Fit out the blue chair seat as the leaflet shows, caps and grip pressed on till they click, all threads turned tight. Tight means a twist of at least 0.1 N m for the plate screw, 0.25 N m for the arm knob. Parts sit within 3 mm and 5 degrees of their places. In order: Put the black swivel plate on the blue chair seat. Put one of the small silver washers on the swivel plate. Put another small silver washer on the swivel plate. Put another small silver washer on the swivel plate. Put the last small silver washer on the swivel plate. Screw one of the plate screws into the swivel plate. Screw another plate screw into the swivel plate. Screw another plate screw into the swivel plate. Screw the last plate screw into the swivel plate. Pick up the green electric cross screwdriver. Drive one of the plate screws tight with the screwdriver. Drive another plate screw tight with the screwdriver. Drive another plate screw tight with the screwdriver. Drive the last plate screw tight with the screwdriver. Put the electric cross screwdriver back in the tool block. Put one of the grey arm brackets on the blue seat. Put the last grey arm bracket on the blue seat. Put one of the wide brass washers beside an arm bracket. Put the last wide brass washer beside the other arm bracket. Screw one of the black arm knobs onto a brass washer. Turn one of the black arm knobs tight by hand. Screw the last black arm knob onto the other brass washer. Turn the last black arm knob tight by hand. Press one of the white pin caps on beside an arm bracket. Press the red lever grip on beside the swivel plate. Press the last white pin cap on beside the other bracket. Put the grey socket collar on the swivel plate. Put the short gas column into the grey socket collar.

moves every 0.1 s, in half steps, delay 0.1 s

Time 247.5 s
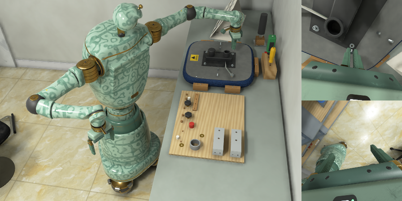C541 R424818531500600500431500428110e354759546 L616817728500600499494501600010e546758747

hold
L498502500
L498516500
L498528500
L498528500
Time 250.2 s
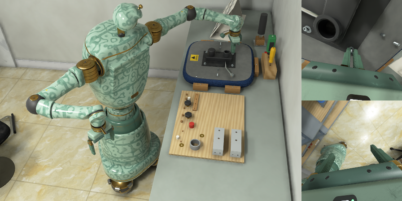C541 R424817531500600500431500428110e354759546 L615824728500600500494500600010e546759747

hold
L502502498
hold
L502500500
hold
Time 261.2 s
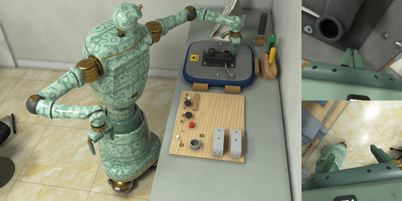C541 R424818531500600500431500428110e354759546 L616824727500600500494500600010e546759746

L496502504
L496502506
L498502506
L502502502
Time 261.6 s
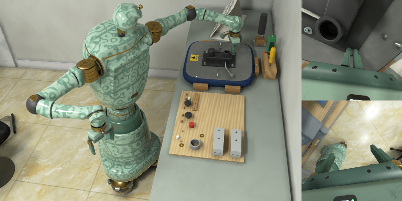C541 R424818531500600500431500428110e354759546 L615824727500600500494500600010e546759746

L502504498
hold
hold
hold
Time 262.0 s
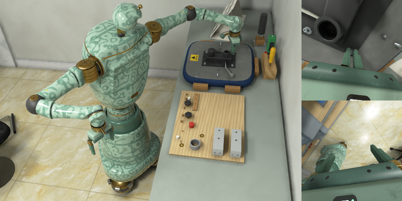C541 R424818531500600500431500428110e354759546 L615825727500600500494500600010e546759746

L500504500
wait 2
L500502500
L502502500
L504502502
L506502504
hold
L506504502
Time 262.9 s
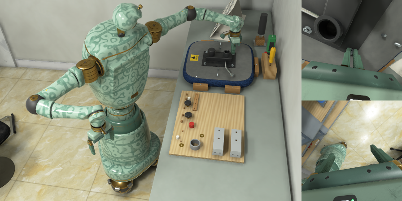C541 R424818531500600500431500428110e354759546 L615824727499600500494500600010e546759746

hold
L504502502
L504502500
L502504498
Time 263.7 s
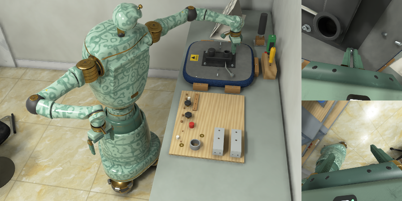C541 R424818531500600500431500428110e354759546 L616824727500600500493500600010e547759745

L498504494
L496502496
hold
L496502500
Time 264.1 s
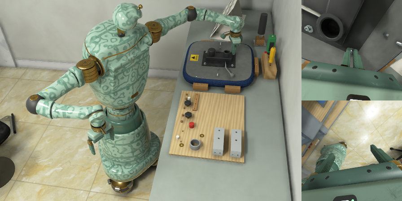C541 R424818531500600500431500428110e354759546 L616824726500600500494500600010e547759745

L494504502
hold
L496502504
L496502504
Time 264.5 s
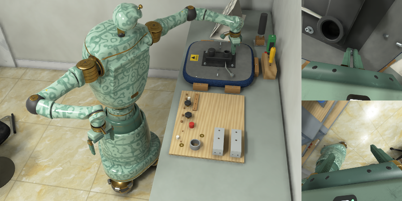C541 R424818531500600500431500428110e354759546 L615824726500600500494500600010e546759746

L494502504
L496504506
L498502506
hold
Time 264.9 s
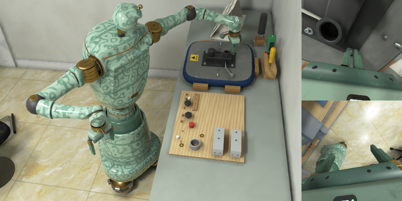C541 R424818531500600500431500428110e354759546 L615824727500600500494500600010e546759747

L500502504
L500500502
L500500500
L500502500
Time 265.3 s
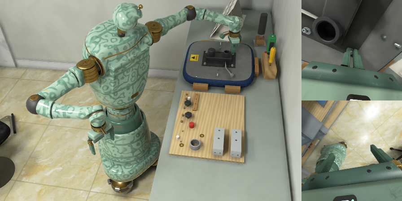C541 R424817531500600500431500428110e354759546 L615825728500600500494500600010e546759747

L500502500
L500502500
L500502500
L500502500
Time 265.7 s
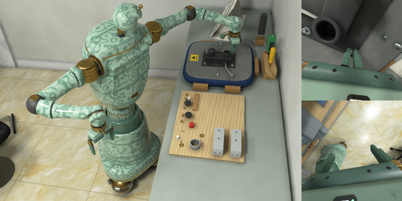C541 R424817531500600500431500428110e354759546 L615826727500600500494500600010e546759746

L500502500
L498502500
L498502500
L500502500
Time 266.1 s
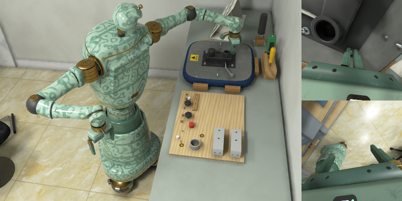C541 R424817531500600500431500428110e354759546 L615826727500600500494500600010e546759746

L500504500
hold
L500504502
L500504502
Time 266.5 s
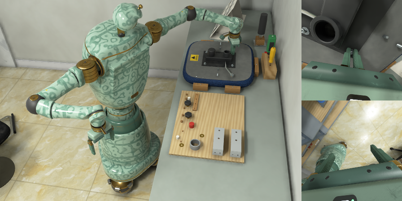C541 R424818531500600500431500428110e354759546 L615827727500600500494500600010e546759746

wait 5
L500500500
hold
hold
hold
hold
L500500500500538500490
L500498500500576500500
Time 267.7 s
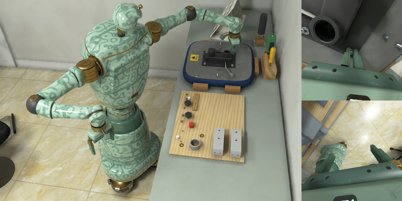C541 R424817531500600500431500428110e354759546 L615827727500600500496500600010e546759746

L500498502500586500500
L498498500500572500500
L498494498500542500500
L498490498500516500500
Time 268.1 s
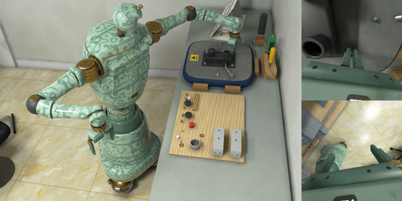C541 R425817531500600500431500428110e354759546 L615827728500600500550500587010e546759746

hold
hold
hold
L500498498498464500500
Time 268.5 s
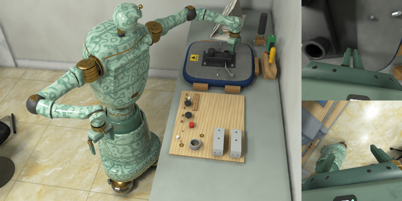C541 R424817531500600500431500428110e354759546 L615826728500600501552499585010e546759746

L500498498498430500500
L498498498498418500500
L498498500500424500500
L500498500500450500500
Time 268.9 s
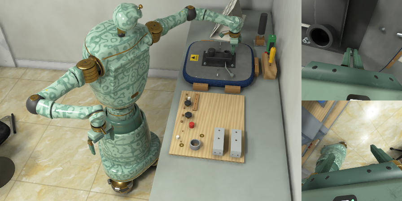C541 R424818531500600500431500428110e354759546 L615825727500600500508500600010e546759746

hold
hold
hold
L500504500500540500500
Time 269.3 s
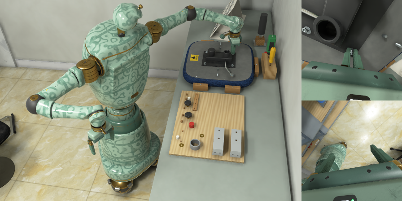C541 R424818531500600500431500428110e354759546 L615825727500600500494500600010e546759746

L500508500500576500500
L500506500500584500500
L498502498500572500500
L498496498500544500500
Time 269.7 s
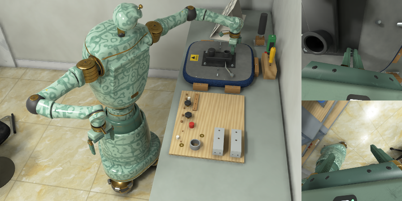C541 R424817531500600500431500428110e354759546 L615826728500600500541500591010e546759746

L498492498
hold
hold
hold
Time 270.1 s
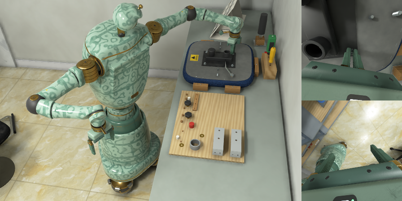C541 R424817531500600500431500428110e354759546 L615826728500600501552500585010e546759746

L498494496
hold
L500494496
hold
hold
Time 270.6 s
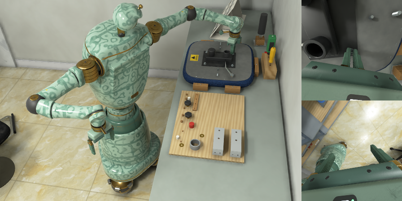C541 R424817531500600500431500428110e354759546 L615825727500600501552500585010e546759746

hold
L498500498498464500500
L498500498498430500500
L500500498498418500500
L500500500500422500500
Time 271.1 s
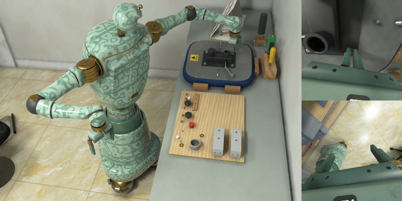C541 R424817531500600500431500428110e354759546 L615825727499600500530500595010e546759746

L500500500500452500500
hold
L500500502500498500500
hold
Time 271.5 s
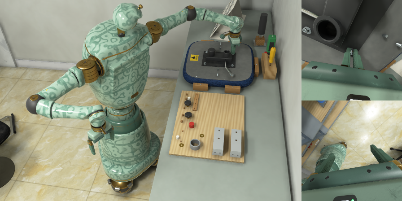C541 R424818531500600500431500428110e354759546 L615825727500600500494500600010e546759746

hold
hold
L498504502500538500500
L498508502500576500500
L498506502500584500500
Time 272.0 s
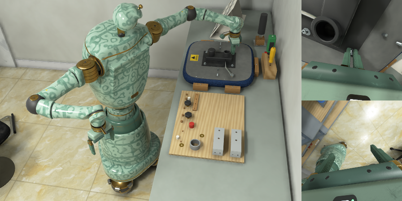C541 R424818531500600500431500428110e354759546 L615826727499600500504500600010e546759746

L498500502500570500500
L498494500500542500500
L498490500500516500500
hold
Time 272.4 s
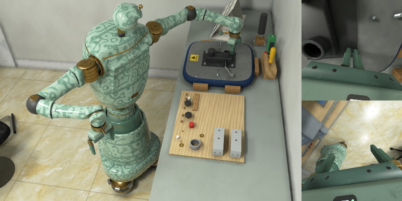C541 R425817531500600500431500428110e354759546 L615826728499600500551500586010e546759746

L498496500
hold
hold
L498498500500464500500
L498498500500430500500
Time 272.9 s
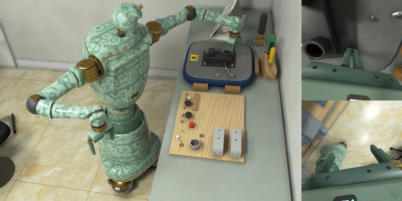C541 R424817531500600500431500428110e354759546 L615826728500600500550500587010e546759746

L498498500500418500500
L498498500498424500500
L500498502500452500500
L500498502
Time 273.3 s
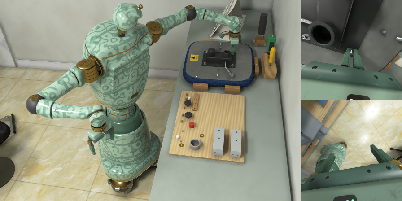C541 R424818531500600500431500428110e354759546 L615825728500600500496500600010e546759747

hold
hold
L498504500500540500500
L498510498500576500500
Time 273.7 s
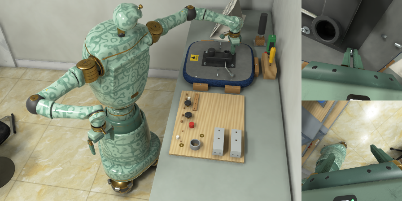C541 R424818531500600500431500428110e354759546 L615825728500600500493500600010e546759746

L498508498500584500500
L498502498500572500500
L498494498498544502500
L498490496
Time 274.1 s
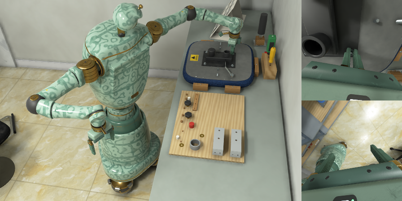C541 R425817531500600500431500428110e354759546 L615827728500600501545499589010e546759747

L498490496
hold
L498496496498500500500
hold
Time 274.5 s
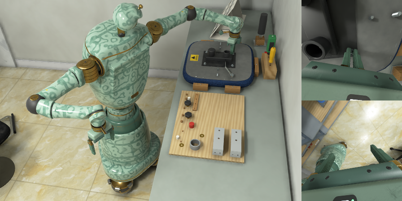C541 R425817531500600500431500428110e354759546 L615826728499600501552500585010e546759746

hold
L498496496
L498494496
hold
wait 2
